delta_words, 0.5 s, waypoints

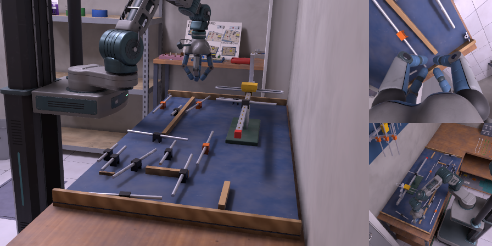R 64 324 1727, 0 100 0, 14 0 99, 26, tips 0 -22 157, 22 0 156, 0 22 156, -22 0 156. Base. Camera 445, 1 29 96, 100 -3 0

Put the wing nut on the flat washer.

R left 130 down 59 away 44 ccw 24 open 6t500497501i503500501m500503501r497500501 B500500500
